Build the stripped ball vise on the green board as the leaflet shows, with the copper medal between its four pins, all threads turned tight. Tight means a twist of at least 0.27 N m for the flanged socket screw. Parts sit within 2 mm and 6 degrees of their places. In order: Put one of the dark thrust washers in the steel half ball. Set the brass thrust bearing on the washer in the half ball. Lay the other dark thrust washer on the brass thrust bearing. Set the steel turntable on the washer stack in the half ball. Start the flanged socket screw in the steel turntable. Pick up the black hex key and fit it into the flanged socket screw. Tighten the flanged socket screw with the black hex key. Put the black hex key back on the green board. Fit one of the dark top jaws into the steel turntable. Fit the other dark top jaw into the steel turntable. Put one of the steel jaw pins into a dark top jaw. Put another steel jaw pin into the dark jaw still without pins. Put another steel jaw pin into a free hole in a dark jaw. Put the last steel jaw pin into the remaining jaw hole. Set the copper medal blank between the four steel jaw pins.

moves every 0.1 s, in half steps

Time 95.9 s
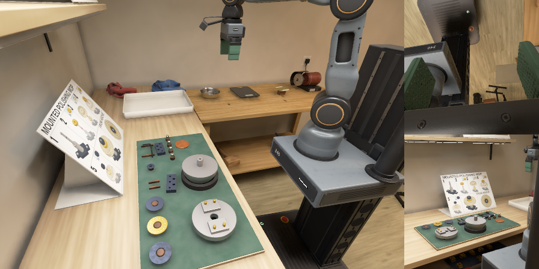C531 R527538461500600501481499598094e600492420

hold
B496500494
B487500479
B475501460
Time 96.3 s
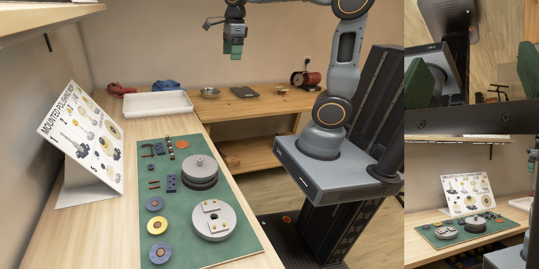C531 R532538466500600501484499599094e602492421

R506498503 B467502446
B463502442
B466502447
R500500500 B473501459
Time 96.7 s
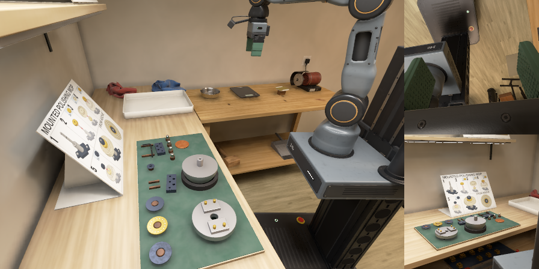C531 R557538482500600501501499600094e618492426

B483500476
B497500489
R494502497 B511500482
R494502499 B523499464
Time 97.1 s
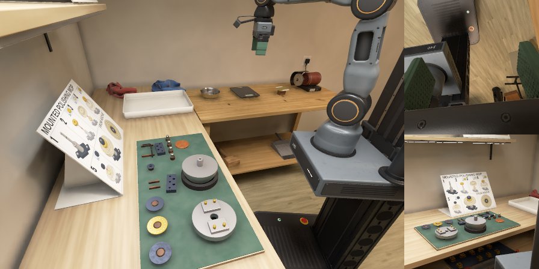C531 R560538487500600501507499600094e621492428

R496500502 B531499447
R501500504 B534498441
B533498444
B528499454
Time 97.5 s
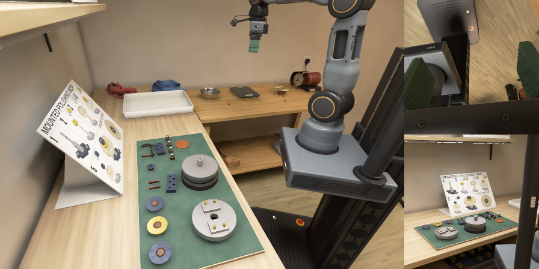C531 R558538502500600501523499597094e609492433

B518500473
R501498497 B507500493
R503498497 B504500512
B508500528
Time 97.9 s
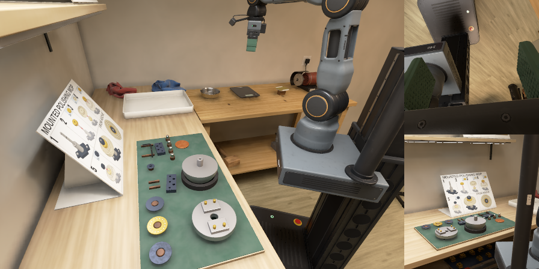C531 R556538504500600501524500597094e604492435

R494502500 B514501543
B519501555
B522501563
R500498498 B524501569
